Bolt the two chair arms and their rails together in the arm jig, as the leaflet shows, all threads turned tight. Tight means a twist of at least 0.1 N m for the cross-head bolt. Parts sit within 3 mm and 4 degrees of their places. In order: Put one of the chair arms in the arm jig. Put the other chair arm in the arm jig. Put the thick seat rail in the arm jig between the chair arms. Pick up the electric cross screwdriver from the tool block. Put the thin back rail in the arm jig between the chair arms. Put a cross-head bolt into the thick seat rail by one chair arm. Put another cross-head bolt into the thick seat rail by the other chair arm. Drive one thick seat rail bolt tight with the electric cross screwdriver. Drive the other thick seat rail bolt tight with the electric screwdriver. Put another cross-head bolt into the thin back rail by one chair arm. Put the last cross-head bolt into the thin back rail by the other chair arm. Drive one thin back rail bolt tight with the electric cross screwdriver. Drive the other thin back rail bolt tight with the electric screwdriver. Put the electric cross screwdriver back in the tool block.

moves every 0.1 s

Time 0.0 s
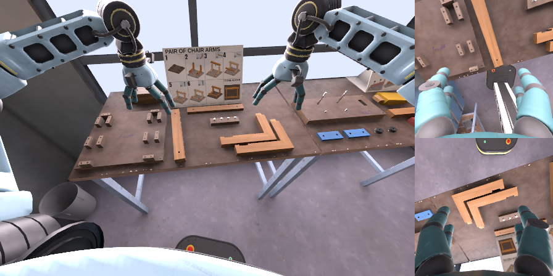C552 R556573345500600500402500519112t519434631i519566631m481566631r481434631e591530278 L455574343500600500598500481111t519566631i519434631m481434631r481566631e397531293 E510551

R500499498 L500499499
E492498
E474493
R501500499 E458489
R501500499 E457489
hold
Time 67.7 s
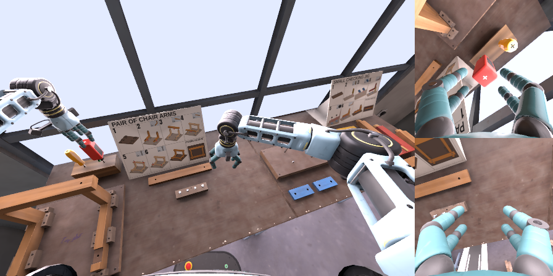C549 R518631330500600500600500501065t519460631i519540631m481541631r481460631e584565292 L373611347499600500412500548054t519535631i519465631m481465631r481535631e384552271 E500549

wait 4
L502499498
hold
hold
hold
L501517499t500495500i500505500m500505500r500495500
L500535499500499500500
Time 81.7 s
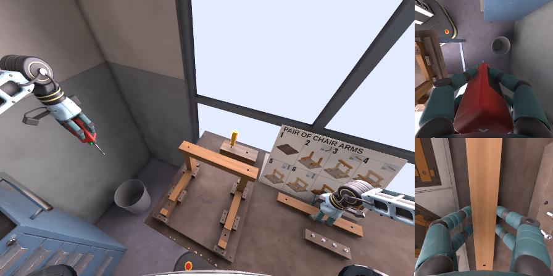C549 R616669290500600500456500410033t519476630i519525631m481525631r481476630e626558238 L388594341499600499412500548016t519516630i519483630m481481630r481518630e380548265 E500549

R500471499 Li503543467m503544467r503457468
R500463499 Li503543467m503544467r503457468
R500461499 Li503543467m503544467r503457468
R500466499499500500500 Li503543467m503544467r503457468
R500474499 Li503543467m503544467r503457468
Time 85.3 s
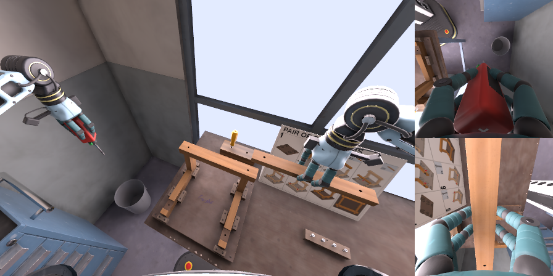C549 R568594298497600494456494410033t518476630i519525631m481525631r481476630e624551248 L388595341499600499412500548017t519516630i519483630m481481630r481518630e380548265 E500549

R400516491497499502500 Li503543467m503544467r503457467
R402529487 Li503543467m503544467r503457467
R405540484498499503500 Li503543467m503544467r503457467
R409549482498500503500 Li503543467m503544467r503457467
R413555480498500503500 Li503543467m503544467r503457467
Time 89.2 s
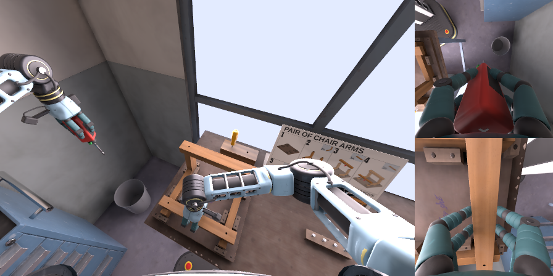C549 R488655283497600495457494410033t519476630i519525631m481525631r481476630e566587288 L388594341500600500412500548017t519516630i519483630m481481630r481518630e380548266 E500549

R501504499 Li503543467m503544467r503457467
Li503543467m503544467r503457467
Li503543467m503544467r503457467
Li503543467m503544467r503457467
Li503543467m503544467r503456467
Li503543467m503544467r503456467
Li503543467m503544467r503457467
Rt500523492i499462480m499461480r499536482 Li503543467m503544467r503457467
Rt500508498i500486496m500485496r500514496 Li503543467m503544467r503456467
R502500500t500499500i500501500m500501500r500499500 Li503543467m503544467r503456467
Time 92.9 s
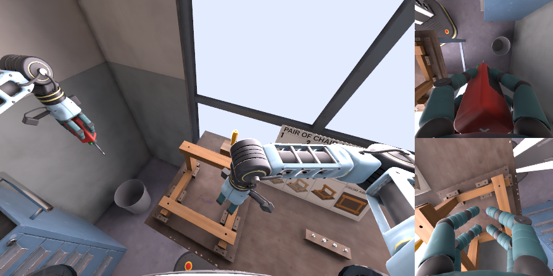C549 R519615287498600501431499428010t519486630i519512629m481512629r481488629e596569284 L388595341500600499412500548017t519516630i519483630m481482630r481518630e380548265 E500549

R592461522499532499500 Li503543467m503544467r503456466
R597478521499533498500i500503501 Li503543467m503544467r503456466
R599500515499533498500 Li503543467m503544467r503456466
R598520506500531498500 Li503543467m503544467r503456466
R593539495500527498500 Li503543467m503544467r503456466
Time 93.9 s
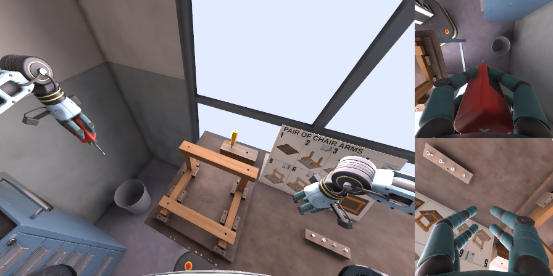C549 R583631286499600499401499487021t519481631i519518631m481518631r481482631e627547230 L388594341500600499412500548017t519516630i519483630m481482630r481518630e380548266 E500549

R554575462501508499500 Li503543467m503544467r503456466
R546571465500506499500 Li503543467m503544467r503456466
R533562472 Li503543467m503544467r503456466
R521551480500502499500 Li503543467m503544467r503456466
R511537488 Li503543467m503544467r503456466
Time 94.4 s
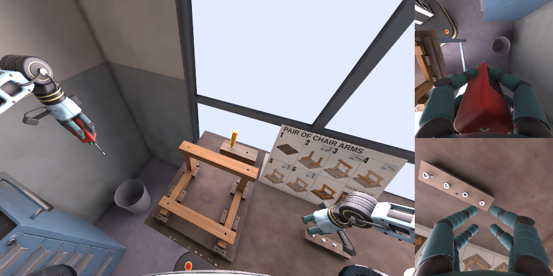C549 R599657275499600500400499495021t519481631i519518631m481518631r481482631e627548228 L388594341500600499412500548017t519516630i519483630m481482630r481518630e380548266 E500549

R505525494 Li503543467m503544467r503456466
R502515497 Li503543467m503544467r503456466
Li503543467m503544467r503456466
Li503543467m503544467r503456466
Li503543467m503544467r503456466
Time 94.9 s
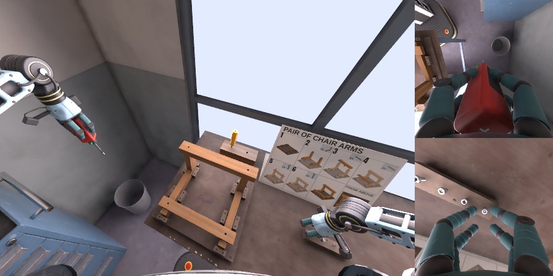C549 R601664273500600500400500496021t519481631i519518631m481518631r481482631e627551231 L388594341499600499412500548017t519516630i519483630m481482630r481518630e380548266 E500549

Li503543467m503544467r503456466
Li503543467m503544467r503456466
Rt500505500i500496500m500496500r500504500 Li503543467m503544467r503456466
R499500500 Li503543467m503544467r503456466
Rt500505500i500495500m500496500r500504500 Li503543467m503544467r503456466
Rt500505500i500495500m500496500r500504500 Li503543467m503544467r503456466
Rt500505500i500496500m500496500r500504500 Li503543467m503544467r503456466
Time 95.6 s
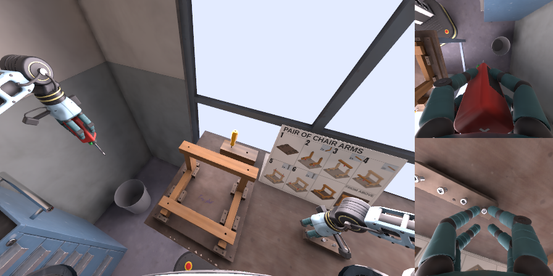C549 R600664273500600500400500496010t519487631i519514631m481514631r481486631e627551231 L388594341499600499412500548017t519516630i519483630m481482630r481518630e380548266 E500549

Rt500505500i500495500m500496500r500504500 Li503543467m503544467r503456466
Rt500499500i500501500m500496500r500504500 Li503543467m503544467r503456466
Rt500499499m500496500r500504500 Li503543467m503544467r503456466
R500499499i500500499m500496500r500504500 Li503543467m503544467r503456466
R500498499m500496500r500504500 Li503543467m503544467r503456466
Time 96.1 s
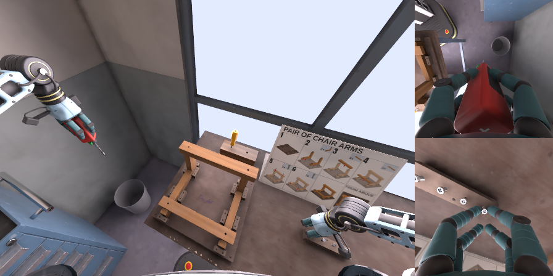C549 R600664273500600500400500496010t519488631i519514631m481509631r481491631e627551231 L388594341499600499412500548017t519516630i519483630m481482630r481518630e380548266 E500549

R500497499m500496500r500504500 Li503543467m503544467r503456466
R500494499t500501500i500498500m500499500r500501500 Li503543467m503544467r503456466
R500492499 Li503543467m503544467r503456466
R500492499i500497499 Li503543467m503544467r503456466
R500493499t500502500m500499499r500501499 Li503543467m503544467r503456466
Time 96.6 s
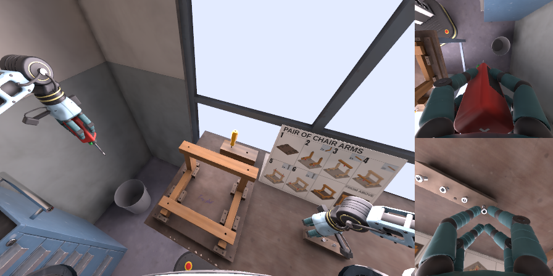C549 R600662273500600500400500496009t519488631i519513631m481508631r481493631e627550230 L388594341499600499412500548017t519516630i519483630m481482630r481518630e380548266 E500549

R500495499 Li503543467m503544467r503456466
Li503543467m503544467r503456466
Li503543467m503544467r503456466
Ri500498500 Li503543467m503544467r503456466
Li503543467m503544467r503456466
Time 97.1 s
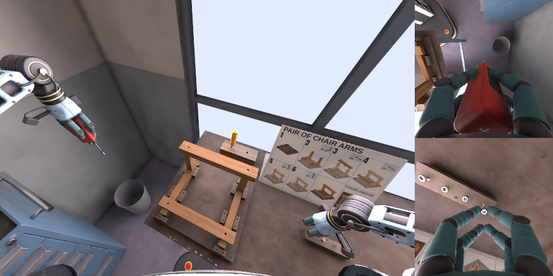C549 R600661273500600500400500496008t519489631i519513631m481507631r481493631e627549229 L388594341499600499412500547017t519516630i519483630m481482630r481518630e380548266 E500549

Li503543467m503544467r503456466
Li503543467m503544467r503456466
Li503543467m503544467r503456466
Li503543467m503544467r503456466
R500500499 Li503543467m503544467r503456465
Li503543467m503544467r503456465
Li503543467m503544467r503456465
Li503543468m503544467r503456466
Li503543468m503544467r503456466
Li503543467m503544467r503456465
Li503543467m503544467r503456465
R500496499 Li503543467m503544467r503456465
R500489499 Li503543467m503544467r503456465
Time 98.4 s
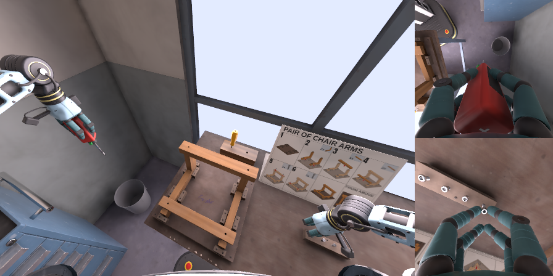C549 R600661273500600500400500496008t519489631i519513631m481507631r481493631e627549229 L388594341499600499412500548017t519516630i519483630m481482630r481518630e380548266 E500549

R497479502e501491489 Li503543467m503544467r503456465
R493470508e499493490 Li503543467m503544467r503456465
R484460518 Li503543467m503544467r503456465
R473449531500499500500 Li503543467m503544467r503456465
R463440542 Li503543467m503544467r503456465
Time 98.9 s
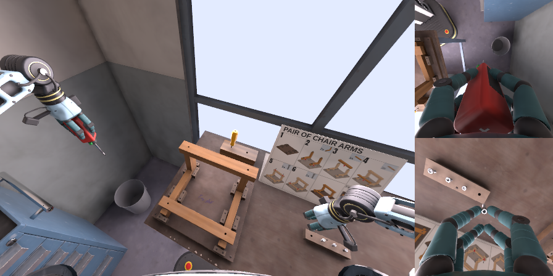C549 R596649278500600500400500496008t519489631i519513632m481507631r481493631e627546227 L388594341499600499412500547017t519516630i519483630m481482630r481518630e380548266 E500549

R455435551500498500500 Li503543467m503544467r503456465
R450433555500497501500 Li503543467m503544467r503456465
R448432558 Li503543467m503544467r503456465
R446432559500497501500 Li503543467m503544467r503456465
R444434560500497500500 Li503543467m503544467r503456465
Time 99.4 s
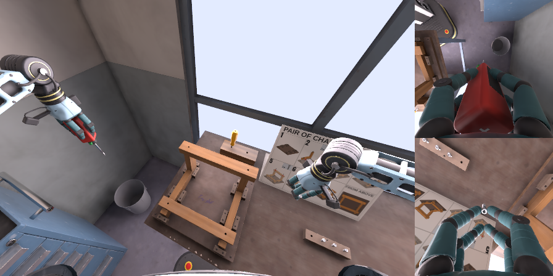C549 R579624299500600500400500493008t519489631i519513632m481507631r481493631e626554241 L388594341499600499412500548017t519516630i519483630m481482630r481518630e380548266 E500549

R441436560500497500500e471517583 Li503543467m503544467r503456465
R438439561501496500500 Li503543467m503544467r503456465
R434443561501496500500 Li503543467m503544467r503456465
R430449561501495500500 Li503543467m503544467r503456465
R423459559501494500500 Li503543467m503544467r503456465
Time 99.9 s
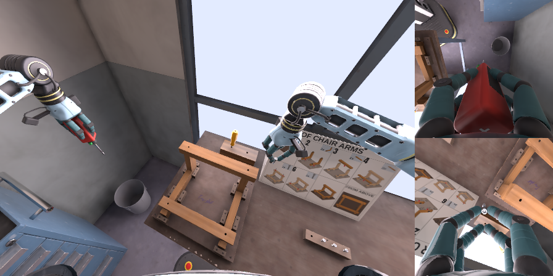C549 R556602323500600500401500488008t519489631i519513632m481507631r481493631e612558272 L388594341499600499412500547017t519516630i519483630m481482630r481518630e380548265 E500549

R417471555501493500500 Li503543467m503544467r503456465
R410485548501493500500 Li503543467m503544467r503456465
R405498539501492500500 Li503543467m503544467r503456465
R401507528501492501500 Li503543467m503544467r503456465
R398512518502492501500 Li503543467m503544467r503456465
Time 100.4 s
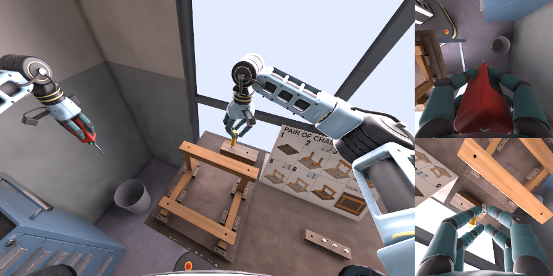C549 R527596341501600498402500480008t519489631i519513632m481507631r481493631e581556295 L388594341499600499412500547017t519516630i519483630m481482630r481518630e380548265 E500549

R398512510502493501500 Li503543467m503544467r503456465
R401513504502494501500 Li503543467m503544467r503456465
R412514500502495501500 Li503543467m503544467r503456465
R429518498 Li503543467m503544467r503456465
R450520497502498501500 Li503543467m503544467r503456465
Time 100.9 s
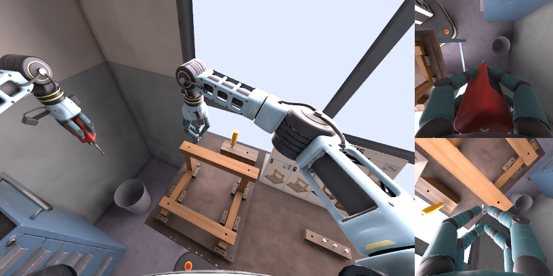C549 R488601346501600498404500471008t519489631i519513632m481507631r481493631e547554298 L388594341500600499412500547017t519516630i519483630m481482630r481518630e381548265 E500549

R471521497 Li503543467m503544467r503456465
R487518497 Li503543467m503544467r503456465
Li503543467m503544467r503456465
Li503543467m503544467r503456465
Li503543467m503544467r503456465
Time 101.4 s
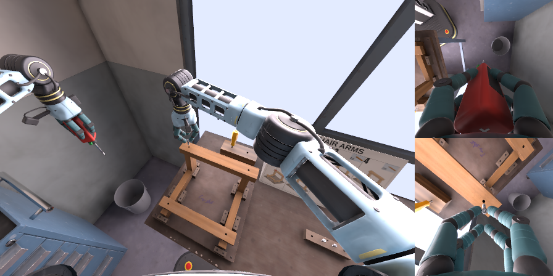C549 R480607346500600500404500470008t519489631i519513632m481507631r481493631e539555296 L388594341499600499412500548017t519516630i519483630m481482630r481518630e380548265 E500549

Li503543467m503544467r503456465
Li503543467m503544467r503456465
Li503543467m503544467r503456465
Li503543467m503544467r503456465
Li503543467m503544467r503456465
R503499498 Li503543467m503544467r503456465
Li503543467m503544467r503456465
R503499497 Li503543467m503544467r503456465
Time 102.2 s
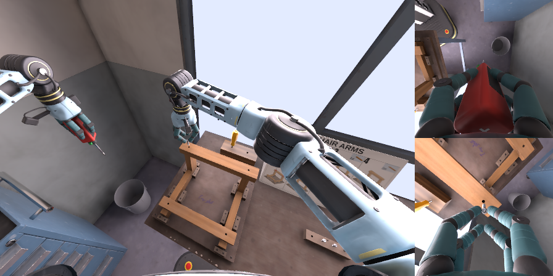C549 R480608346500600500405500470008t519489631i519513632m481507631r481493631e539556296 L388594341500600499412500548017t519516630i519483630m481482630r481518630e380548265 E500549

Li503543467m503544467r503456465
Li503543467m503544467r503456465
R502499498 Li503543467m503544467r503456465
Li503543467m503544467r503456465
R502499498 Li503543467m503544467r503456465
R503502497497500499500 Li503543467m503544467r503456465
R504505496495500498500 Li503543467m503544467r503456465
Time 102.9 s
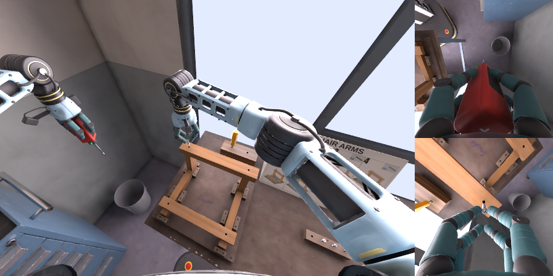C549 R480608346500600499404500470008t519489631i519513632m481507631r481493631e539556296 L388594341500600499412500548017t519516630i519483630m481482630r481518630e380548265 E500549

R503506497493500497500 Li503543467m503544467r503456465
R502506498492500497500 Li503543467m503544467r503456465
R502505498 Li503543467m503544467r503456465
R502504497 Li503543467m503544467r503456465
R502504497 Li503543467m503544467r503456465
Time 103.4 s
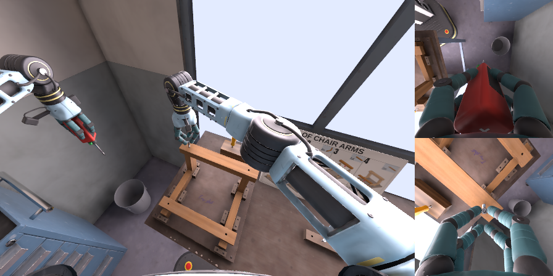C549 R481610345503600491405500470008t519489631i519513632m481507631r481493631e531555293 L388594341500600499412500547017t519516630i519483630m481482630r481518630e381548265 E500549

R503503497 Li503543467m503544467r503456465
R503502497 Li503543467m503544467r503456465
Li503543467m503544467r503456465
Li503543467m503544467r503456465
Li503543467m503544467r503456465
